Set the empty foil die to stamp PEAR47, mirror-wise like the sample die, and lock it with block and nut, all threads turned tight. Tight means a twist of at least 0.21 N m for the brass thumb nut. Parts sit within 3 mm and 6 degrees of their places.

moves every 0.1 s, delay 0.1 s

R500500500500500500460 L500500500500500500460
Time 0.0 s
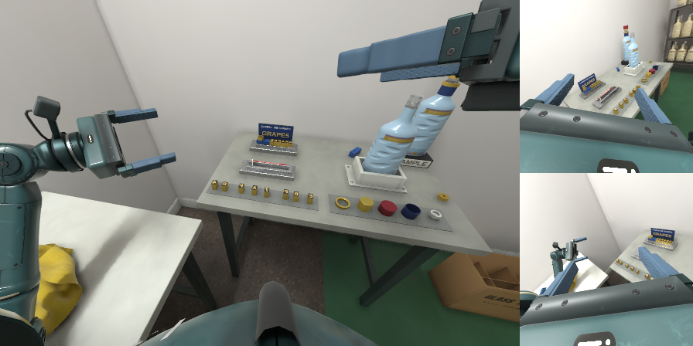C540 R530513311432529567573520565110e622548276 L451549339583508556548544424110e400600259

R496510502499498498460 L499499498498501501460
R491525505498495496460 L496496495494502504460
R486537508498492494460 L494494493491502506460
R483545510498490493460 L494494492490502507467
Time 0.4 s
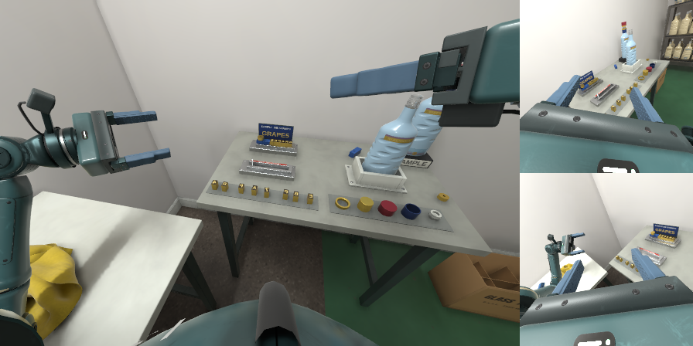C540 R527520313430533563570519569082e622551276 L450548338583514554544541420086e398598260

R482549510497490492462 L494493491489503507500
R482551510496490491500 L493492490489503507500
R482550510497490491500 L493493490489504507500
R482549510498489492500 L493493491489504507500
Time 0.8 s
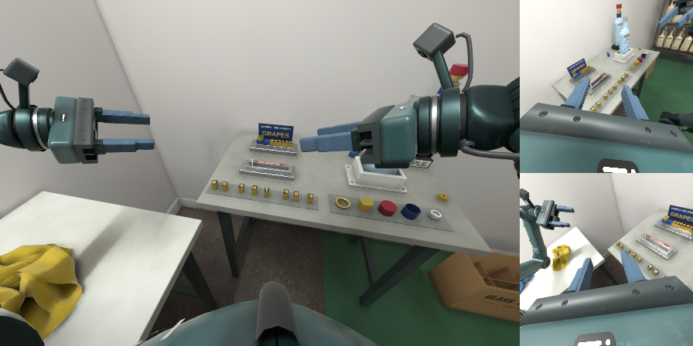C540 R519541317426545550561514578046e618561276 L447545333583531546537531413057e388587263

R483549509498489491500 L493492491489503507500
R483550509498490491500 L493492490489503508500
R483549510498490491500 L493493489489503508500
R484549510499490491500 L492493490489503507500
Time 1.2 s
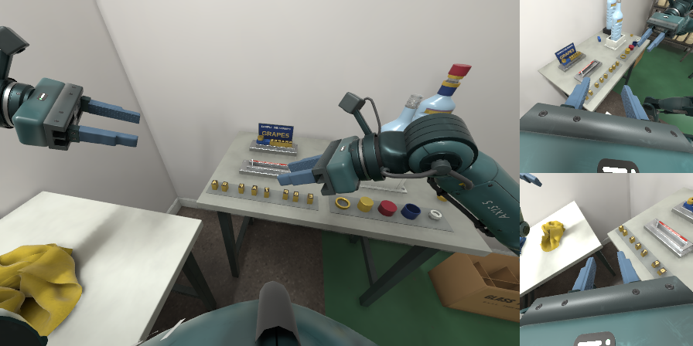C540 R511563321425555536549509587040e613570278 L444542329580548535529520406057e381574266

R485544509499491492500 L492492490488503507500
R488536507499492493500 L493492489489503507500
R492524504499495495500 L493492490490503506500
L494494492491503505500
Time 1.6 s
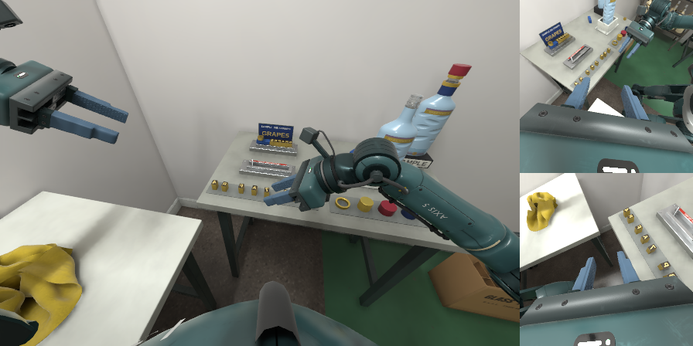C540 R505581325428564525537505593040e607576281 L441538325576561522524506403057e377563269

R500501500500500500500 L496496495494502504500e497488502
L498498498
hold
hold
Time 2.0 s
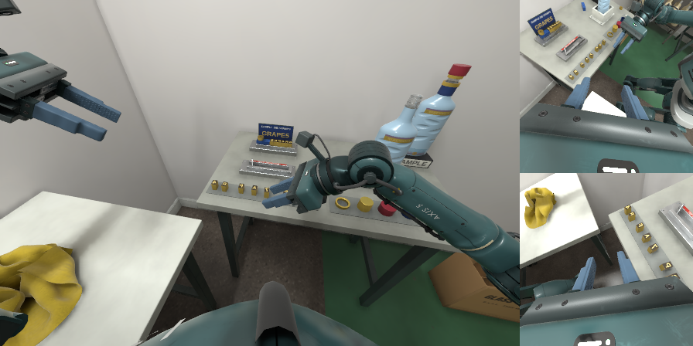C540 R505582325428565525537505593040e606577281 L439537323573566516521500402057e376557271

B501499500
B509495498
B522488496
B535481493
B543476491
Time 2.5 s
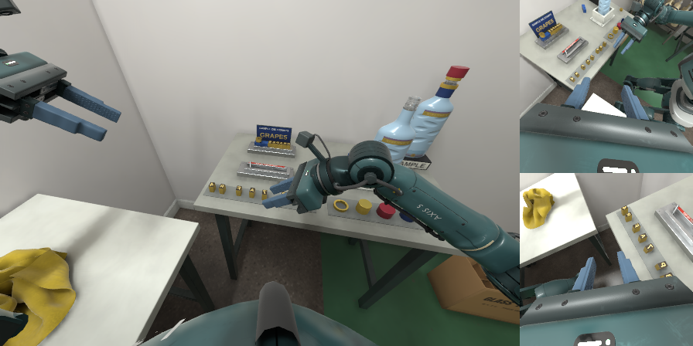C540 R505581325428565525537505593040e606577282 L439537323573566516521500402057e377557272

B546474491
B543475492
B535480493
B523487495
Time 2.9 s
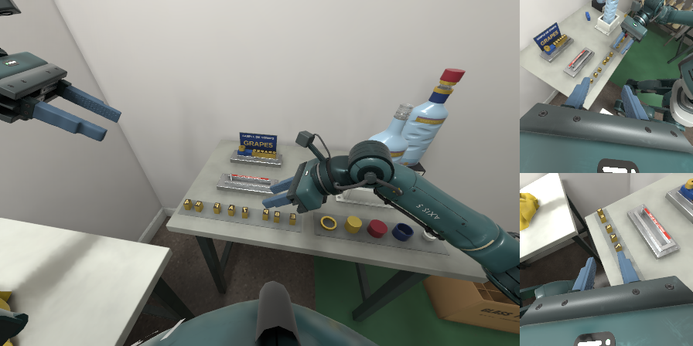C540 R505582325428565525537505593040e606577281 L439537323573566516521500402057e376557271

R499499499 B509495498
hold
hold
hold
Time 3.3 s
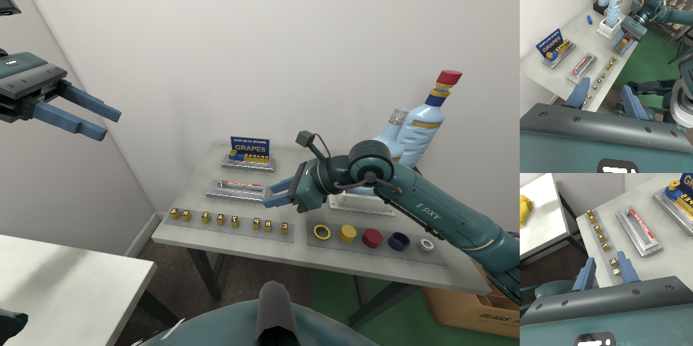C540 R505582325428565525537505593040e606577281 L439537323573566516521500402057e376557271

hold
hold
hold
R495515503500496497500
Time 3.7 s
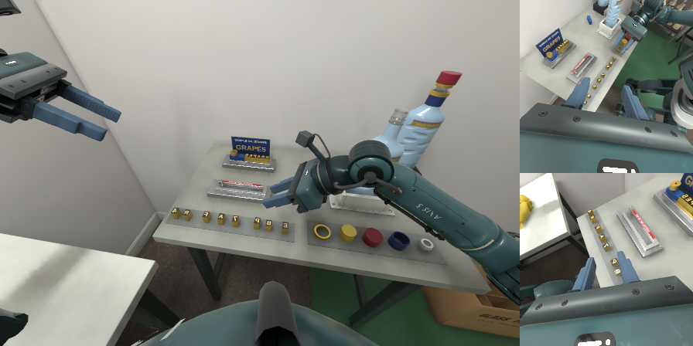C540 R505581325428565525537505593040e606577281 L439537323573566516521500402057e376557271

R489530506500492493500
R485540508500491491500
R484543508500491491500
R488538506500492493500
